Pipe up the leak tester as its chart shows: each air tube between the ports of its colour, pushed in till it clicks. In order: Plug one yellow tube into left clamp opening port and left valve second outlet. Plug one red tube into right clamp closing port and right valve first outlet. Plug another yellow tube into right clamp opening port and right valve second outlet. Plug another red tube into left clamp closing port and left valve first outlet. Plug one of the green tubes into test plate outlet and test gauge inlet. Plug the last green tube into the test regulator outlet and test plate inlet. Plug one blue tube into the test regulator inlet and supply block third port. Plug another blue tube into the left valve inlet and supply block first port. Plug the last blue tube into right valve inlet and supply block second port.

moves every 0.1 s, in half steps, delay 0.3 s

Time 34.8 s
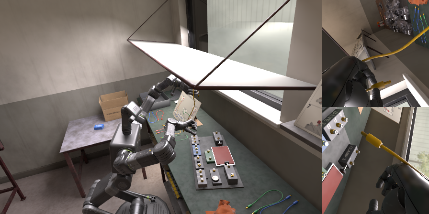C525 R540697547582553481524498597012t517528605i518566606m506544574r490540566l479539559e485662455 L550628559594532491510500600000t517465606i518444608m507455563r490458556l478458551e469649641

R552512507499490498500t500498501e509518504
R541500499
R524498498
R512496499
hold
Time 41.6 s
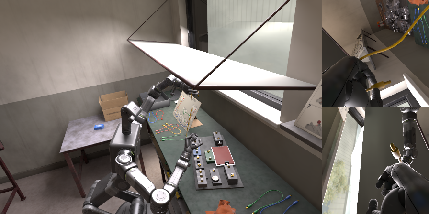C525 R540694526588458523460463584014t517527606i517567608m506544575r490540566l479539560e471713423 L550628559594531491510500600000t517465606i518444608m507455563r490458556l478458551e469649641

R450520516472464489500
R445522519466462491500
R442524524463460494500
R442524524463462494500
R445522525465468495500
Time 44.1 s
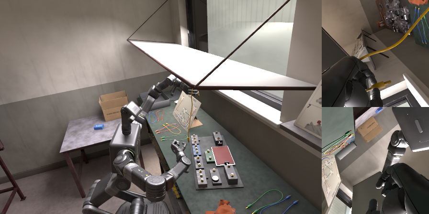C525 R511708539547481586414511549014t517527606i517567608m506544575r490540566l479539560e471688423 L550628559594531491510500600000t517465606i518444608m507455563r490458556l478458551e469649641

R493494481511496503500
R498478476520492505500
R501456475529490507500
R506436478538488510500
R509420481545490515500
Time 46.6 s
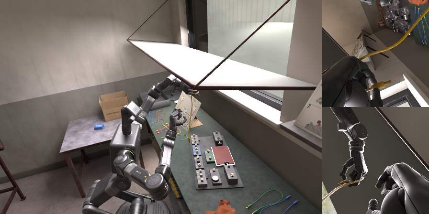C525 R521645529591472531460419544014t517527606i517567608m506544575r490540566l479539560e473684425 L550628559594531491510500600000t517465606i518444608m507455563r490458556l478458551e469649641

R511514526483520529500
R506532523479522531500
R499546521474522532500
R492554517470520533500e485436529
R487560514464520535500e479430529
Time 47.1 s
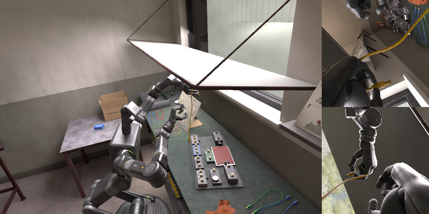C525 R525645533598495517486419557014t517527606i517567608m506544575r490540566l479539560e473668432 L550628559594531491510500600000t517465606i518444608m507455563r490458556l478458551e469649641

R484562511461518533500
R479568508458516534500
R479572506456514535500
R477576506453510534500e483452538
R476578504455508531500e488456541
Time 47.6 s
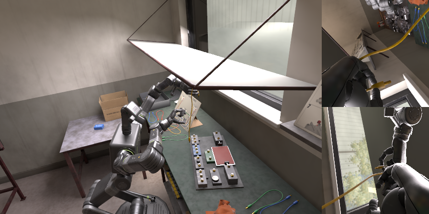C525 R523661536597524498517439578014t517527606i517567608m506544575r490540566l479539560e469653440 L550628559595531491510500600000t517465606i518444608m507455563r490458556l478458551e469649641

R474576503458504528500e494466537
R476570502461502525500e499474535
R477562500467500522500e504484530
R481554499474498518500e505490526
R484540500481498514500
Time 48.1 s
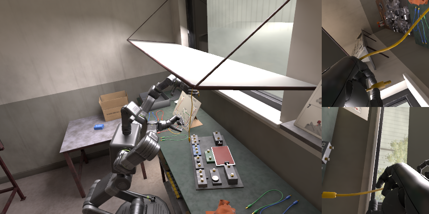C525 R517681536587544478534479592014t517527606i517567608m506544575r490540566l479539560e467644449 L550628559594531491510500600000t517465606i518444608m507455563r490458556l478458551e469649641

R487528499488498509500
R493514498
R496506499499500502500
hold
hold
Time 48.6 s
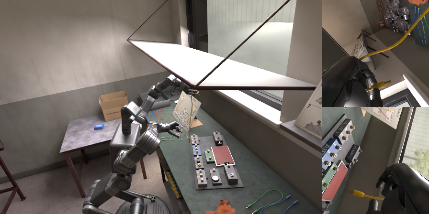C525 R514692536582549470534500594014t517527606i517567608m506544575r490540566l479539560e468642453 L550628559594531491510500600000t517465606i518444608m507455563r490458556l478458551e469649641

R498496499
hold
hold
R499498496
hold
hold
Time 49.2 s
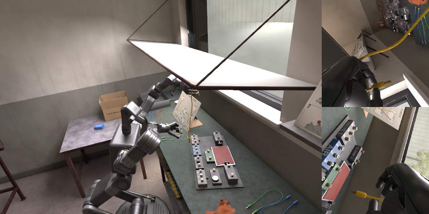C525 R514692536581549470534501594014t517527606i517567608m506544575r490540566l479539560e468642453 L550628559594531491510500600000t517465606i518444608m507455563r490458556l478458551e469649641

hold
R506508500497500497500
R515520500496500495500
R527530499496500493500
R534530495495500491500
R539526491495500491500
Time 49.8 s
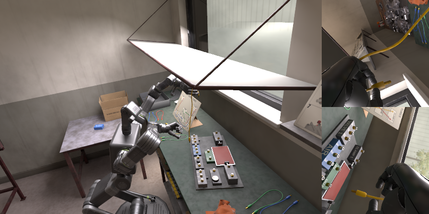C525 R515694536582548469534502594014t517527606i517567608m506544575r490540566l479539560e470643454 L550628559594531491510500600000t517465606i518444608m507455563r490458556l478458551e469649641

R541520489496500493500e516518500
R539510489
R534504489
R528500490
R520500490t500503500i500497500
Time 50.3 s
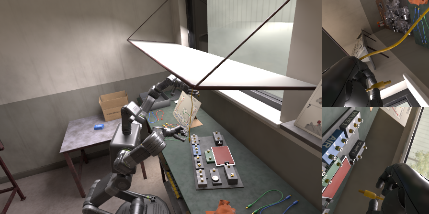C525 R524700534585542467535503594014t517527606i517567608m506544575r490540566l479539560e475648454 L550628559594531491510500600000t517465606i518444608m507455563r490458556l478458551e469649641

R512498492t500505500i500495500
R507498496
Rt500503500i501495500
R501498498i501495500
Rt500502500i501495500
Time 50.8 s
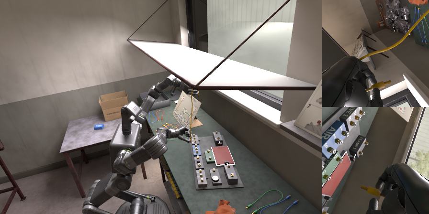C525 R530701532585542467535503594010t517529606i518564608m506544575r490540566l479539560e475650452 L550628559594531491510500600000t517465606i518444608m507455563r490458556l478458551e469649641

R501498498t500502500i500495500
Ri500497500
R501498498t501507496i501492495m500500498r500500499l500500499
Rt502515491i503485490m500500497r500500497l500500497
R499498498t503522486i505480485m500500497l501500497
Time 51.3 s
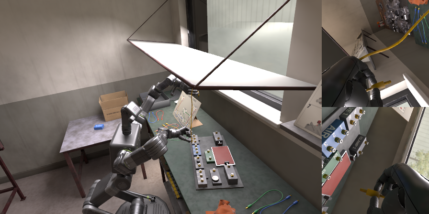C525 R531701532585542467535503594003t517533607i518558609m506543575r490540566l479539560e476651452 L550628559594531491510500600000t517465606i518444608m507455563r490458556l478458551e469649641

Rt503521487m500500497r500500497
Ri504480486m500500497r500500497l501501498
Rm500500497l501501498
Rm500500497r500500497l500500498
Rt502518489i504482488m500500497l500500498
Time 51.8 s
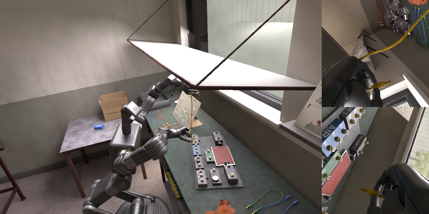C525 R532701532585542467535503594000t518535606i519557608m506544571r490540563l479539557e476651452 L550628559594531491510500600000t517465606i518444608m507455563r490458556l478458551e469649641

R503498503498500501500m500500497r500501497l500500498 L501504502
R511498511495498504500m500500497r500501497l500501498 L506516509
R524500520492496510500l500501498 L517536518499498504500
R535502530492494515500m500501498r500501498 L526552528498498507500
R542506532491492521500e509492533 L535568536496498509500e507534527
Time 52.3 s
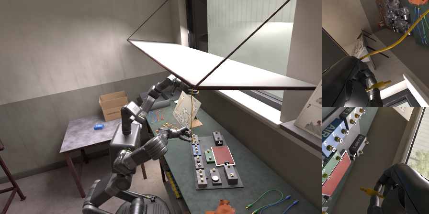C525 R532701532585542467535504594000t518535606i518557608m506544565r490540559l479540553e476650453 L550629559594531491510500600000t517465606i518444608m507455563r490458556l478458551e469650642

R544512533490486525500 L543584542497496511500e508540529
R543514530495480526500t502519489i504481488r500502499l500501499 L549594549497494513500e510546528
R541520522499476527500t502521487i504480486 L554604552497494518500e513550525
R540514518504474524500t502522486i505479485 L556606553497492519500
R540498518509474518500 L556604553498490521500
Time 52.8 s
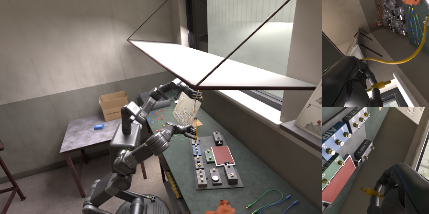C525 R542703540579553470526517595000t518535606i518556608m506545563r490542556l478541551e479650460 L559645568592538492507503600000t517465606i518444608m507455563r490458556l478458551e471659648

R539486520514476513500 L554606552499490521500
R535482522515480508500 L556606553501488520500e519540503
R532490520516482504500 L555606551501488520500e522532496
R529504517517484502500 L555604551503488520500
R522518511516486500500 L555606551505490519500
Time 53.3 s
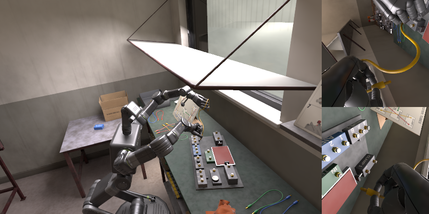C525 R552705546573567489502513599000t518535606i518556608m506545563r490543556l478542550e484657459 L573673582585553498499506600000t517465606i518444608m507455563r490458556l478458551e476670652

R512524505515490500500 L555610549505490517500
R502520499 L548608545504492514500e527544486
R498510499504498499500e503508497 L537598536502494508500e522540490
R496500499 L523586525503496503500e515538494
L513572517e512534497
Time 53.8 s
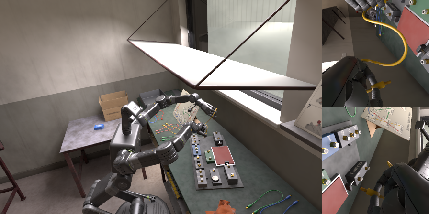C525 R558708551573569505491501600000t518535606i518556608m506545563r490543556l478542550e488666457 L586699594575566506490502599000t517465606i518444608m507455563r490458556l478458551e481678649

L506558509
L503544503
L499526498
hold
hold
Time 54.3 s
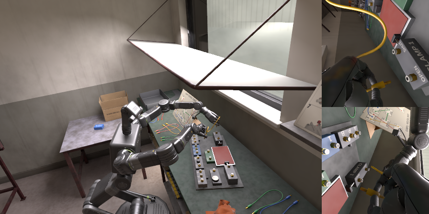C525 R558709551573568507490500600000t518535606i518556609m506545563r490543556l478542550e488666456 L592721601572568510487500599000t517465606i518444608m507455563r490458556l478458551e485688648

L498496499
hold
hold
L497506497
L496516499
L496520499
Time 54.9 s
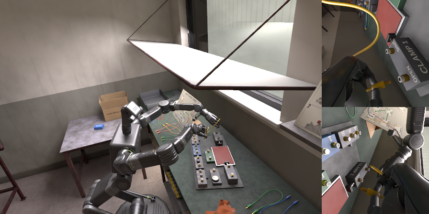C525 R558709551573568507490500600000t518535606i518556609m506545563r490543556l478542550e488666456 L593724601572568510487500599000t517465606i518444608m507455563r490458556l478458551e485689649

L496514499
hold
L498502499
hold
hold
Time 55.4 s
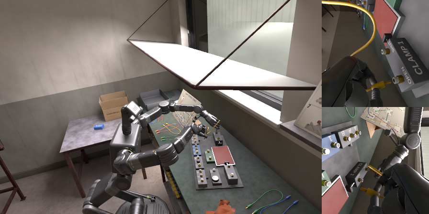C525 R558709551573568507490500600000t518535606i518556609m506545563r490543556l478542550e488666456 L592728601572568510487500599000t517465606i518444608m507455563r490458556l478458551e484691649

hold
L497500497
L497504497
L497508497
L498508499
L494504500
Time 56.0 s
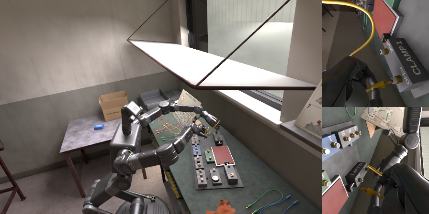C525 R558709551573568507490500600000t518535606i518556609m506545563r490543556l478542550e488666456 L592729601572568510487500599000t517465606i518444608m507455563r490458556l478458551e485692649

L489502499
L485502500
L484504500
L484506502
L486506502
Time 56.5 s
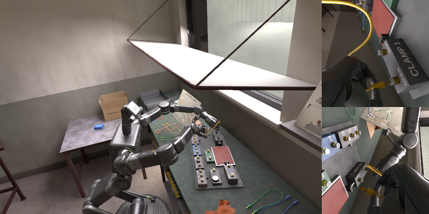C525 R558709551573568507490500600000t518535606i518556609m506545563r490543556l478542550e488666456 L592730601573568509487500599000t517465606i518444608m507455563r490458556l478458551e484692650

L488506501
hold
Lt504478485i505523483r500499500
hold
hold
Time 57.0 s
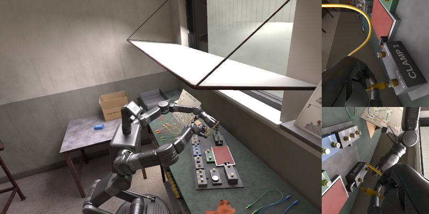C525 R558709551573568507490500600000t518535606i518556609m506545563r490543556l478542550e488666456 L590730601573568509487501599000t516465606i518443609m507455563r490458556l478458551e482692652

L495510504
L495518504
L493528506
L493532506e499512502
L491540506e499514502
L494544508e502512499
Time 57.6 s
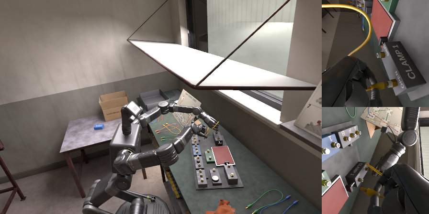C525 R558709551573568507490500600000t518535606i518556609m506545563r490543556l478542550e488666456 L590731601573568509487501599000t516464606i518443609m507455563r490457556l478458551e482693652

L498536507
hold
L499532504
hold
hold
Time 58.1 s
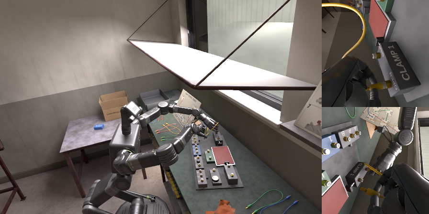C525 R557709550573568507490500600000t518535606i518556609m506545563r490543556l478542550e488667457 L589733601574567509487502599000t514464606i518443610m507455563r490457556l478458551e482693652

hold
L496516501
L498502499
L497496497
L497492497
hold
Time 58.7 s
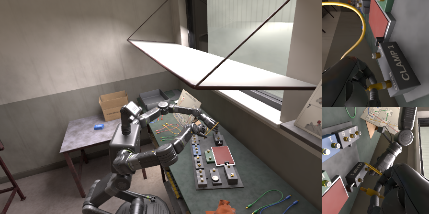C525 R558709551573568507490500600000t518535606i518556609m506545563r490543556l478542550e488667457 L589734601573568509487501599000t514464605i518443610m507455563r490457556l478458551e483693652

L496498499t506478487
Lt504485492i503516488m500500503r500501502l500501501
Lt503497498i500502495m500502507r500501504l501502505
Lt503507501i499491498m500500508r500503507l501502506
Lt502509502i498489499m500500506r500502507l501502507
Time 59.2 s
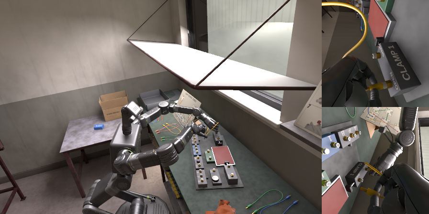C525 R558709551573568507490500600000t518535606i518556609m506545563r490543556l478542550e488666456 L589733601573568509487500599000t515464606i519443610m507455563r490457556l478458551e483693652

Lt501510502i498490500m500500502r500501506l500501505
Lt500504500i500497500m500500503
Lr500500503l500500503
Lt500499499i500501500
hold
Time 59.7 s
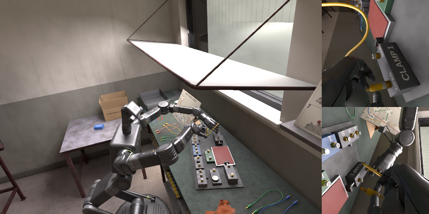C525 R558709551573568507490500600000t518535606i518556609m506545563r490543556l478542550e488666456 L589733601572568510487500599013t517473607i517433608m507456571r490460565l479461559e482693652

Lr500499501l501500500
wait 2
Ll500500499
L493494496
L481484497l500500499
L462470498l500500499
L443458497r500500499
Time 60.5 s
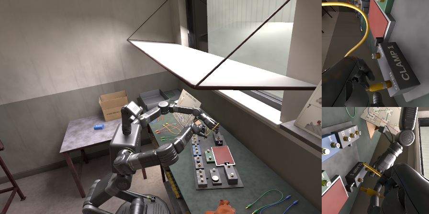C525 R558709551573568507490500600000t518535606i518556609m506545563r490543556l478542550e488667456 L589733601573568510487500599014t517473606i517433608m507456574r490460567l479461561e482693652

L426444495499500504500e457460532
L410432496497498511500e449454535
L408428496496490524500
L417436498496480538500
R497502503 L429440505499470548500
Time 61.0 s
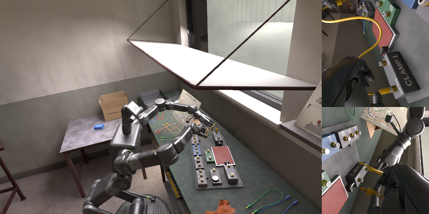C525 R558709551573568507490500600000t518535606i518556609m506545563r490543556l478542550e488666456 L577724600571569509487500599014t517473606i517433608m507456574r490460567l479461560e475687658

R495506514 L439448513501462548500
R490512530 L446454521503454541500e491444484
R486518547 L451462526505450534500
R480518564498500499500 L454464527507446525500
R474518578495498497500 L457468524507444519500
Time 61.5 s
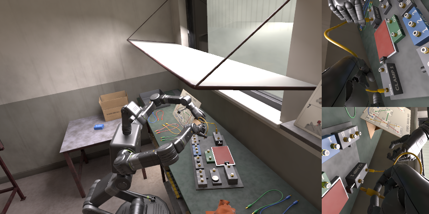C525 R557711554573568507490500600000t518535606i518556609m506545563r490543556l478542550e489666459 L556710604539589523461493592014t517473606i517433607m507456574r490460566l479461560e467672659

R468516588e511486580 L458468522508442512500
R461518594499498498500 L458470522508440508500
R462524587502498499500 L458470522507440502500
R464536574504498501500 L459470524505440496500e485482498
R476546550 L457470524506440490500e485494506
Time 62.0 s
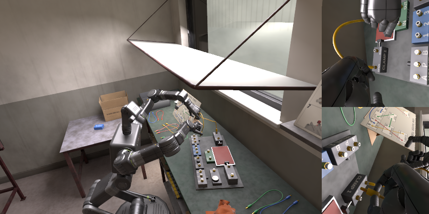C525 R551716573573568506490502599000t518535606i518556609m506545563r490543556l478542550e492664475 L545703611510592539425481563014t517473606i517433608m507456574r490460566l479461560e463662657

R485548529502498501500 L455468525505442486500e486502510
R491542513 L455468525504446484500e484498509
R495532504 L455470525502452483500e487508512
R496520501502500499500 L458472522502458483500e487510514
L462476521502466485500
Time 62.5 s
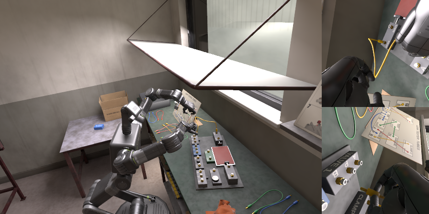C525 R546727586572568508488500599000t518535606i518556609m506545563r490543556l478542550e496671485 L534696618496590543403487518014t517473606i517433608m507456574r490460566l479461560e459660659

R498500499 L469480517501474489500
L476482511500482492500
L483488507501490496500
L492494502501496498500
hold
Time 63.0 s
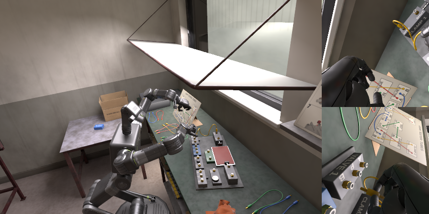C525 R546729586572568509488500599000t518535606i518556609m506545563r490543556l478542550e496673485 L526691623495590542400499492014t517473606i517433608m507456574r490460566l479461560e456661661

hold
hold
R496506499
R496514499
R496518499
R496514499
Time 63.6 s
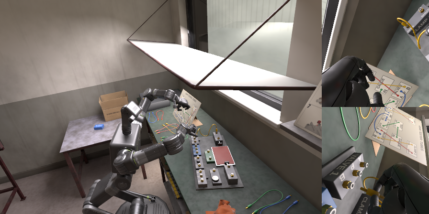C525 R546729586572568509488500599000t518535606i518556609m506545563r490543556l478542550e497674485 L525690624496590543401500489014t517473606i517433608m507456574r490460566l479461560e455661661

R496508499
hold
hold
hold
R499500498
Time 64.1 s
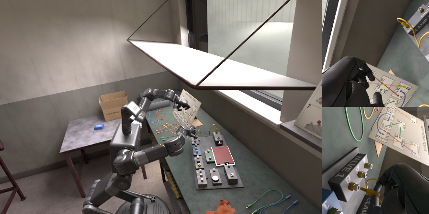C525 R545733586572568509488500599000t518535606i518556609m506545563r490543556l478542550e497677485 L525690624496590543401500489014t517473606i517433608m507456574r490460566l479461560e455661661

R502504499
R502508499
R499510498
R493506496
R488500495
R486500495
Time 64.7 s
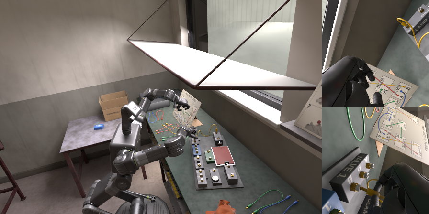C525 R546735586572568509488500599000t518535606i518556609m506545563r490543556l478542550e498677485 L525690624496590543401500489014t517473606i517433608m507456574r490460566l479461560e455661661

R486502495
R484504496
R484506494
R486506495
Rt505521486i506478483 L497496497
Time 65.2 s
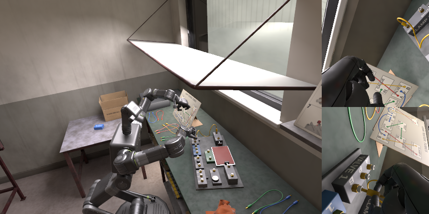C525 R544735586573568509488499599000t516536606i518557609m506545563r490543556l478542550e498678484 L525690624496590543401500489014t517473606i517433608m507456574r490460566l479461560e455661661

R495504495t504522485i505477483
hold
hold
hold
hold
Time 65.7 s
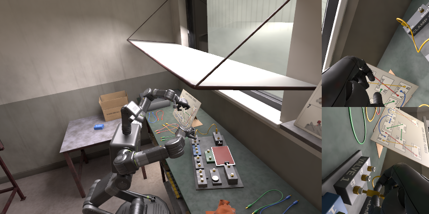C525 R543735586573568509488499599000t516535607i518557609m506545563r490543556l478542550e498679484 L525690624496590543401500489014t517473606i517433608m507456574r490460566l479461560e455661661

R496502495
R496500493
R496506493
R496514493
R496522493
R496526493e503512503
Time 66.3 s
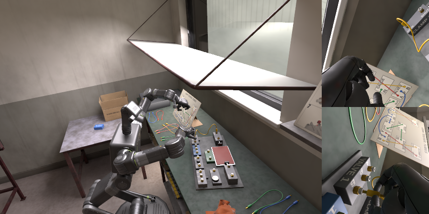C525 R543735586573568509488499599000t516536607i518557609m506545563r490543556l478542550e498679483 L525690624496590543401500489014t517473606i517433608m507456574r490460566l479461560e455661661

R495532491
R498534492
R500530494
R503520495
hold
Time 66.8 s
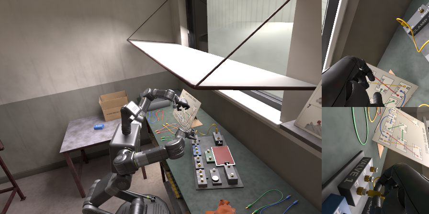C525 R542738586573568510488499599000t514536606i518557610m506545563r490543556l478542550e499682483 L524690624496590543401500489014t517473606i517433608m507456574r490460566l479461560e455661661

hold
hold
R501510496
R499502496
R499496496
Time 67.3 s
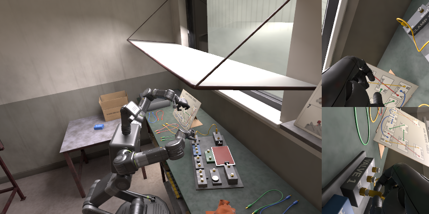C525 R542739586573568510488498599000t514536605i518557610m506545563r490543556l478542550e499682483 L524690624496590543401500489014t517473606i517433608m507456574r490460566l479461560e455661661

R499494498
hold
R497498497t506522486
Rt504516492i503484488m500500502r500499502l500499501
Rt503503498i500498495m500499507r500498506l501499503
